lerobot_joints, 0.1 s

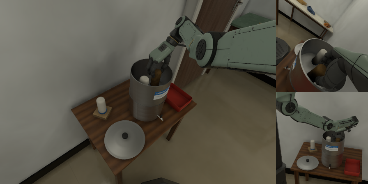R joints 13 48 35 33 -102 -118, 672 -39 912, 0 1 -100, -28 96 1, 40, tips 19 27 148, 30 86 150, 7 85 149, -13 52 67. Torso joints 744. Base. Camera 101 247 1434, 64 -21 -74, -23 -97 7
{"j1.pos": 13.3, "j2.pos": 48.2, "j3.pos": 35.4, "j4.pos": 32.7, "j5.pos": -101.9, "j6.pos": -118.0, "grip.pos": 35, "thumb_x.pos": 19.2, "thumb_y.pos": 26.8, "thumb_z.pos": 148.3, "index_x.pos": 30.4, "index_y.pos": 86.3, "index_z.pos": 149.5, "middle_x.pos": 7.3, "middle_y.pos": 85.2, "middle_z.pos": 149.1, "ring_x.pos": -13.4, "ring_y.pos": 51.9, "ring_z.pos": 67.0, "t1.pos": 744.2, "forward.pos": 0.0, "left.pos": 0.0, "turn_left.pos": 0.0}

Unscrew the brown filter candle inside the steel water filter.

{"j1.pos": 12.6, "j2.pos": 52.2, "j3.pos": 27.3, "j4.pos": 30.3, "j5.pos": -101.1, "j6.pos": -124.0, "grip.pos": 22, "thumb_x.pos": 20.2, "thumb_y.pos": 38.8, "thumb_z.pos": 146.3, "index_x.pos": 30.4, "index_y.pos": 80.3, "index_z.pos": 148.5, "middle_x.pos": 7.3, "middle_y.pos": 80.2, "middle_z.pos": 148.1, "ring_x.pos": -13.4, "ring_y.pos": 52.0, "ring_z.pos": 66.9, "t1.pos": 744.1, "forward.pos": 0.0, "left.pos": 0.0, "turn_left.pos": 0.0}
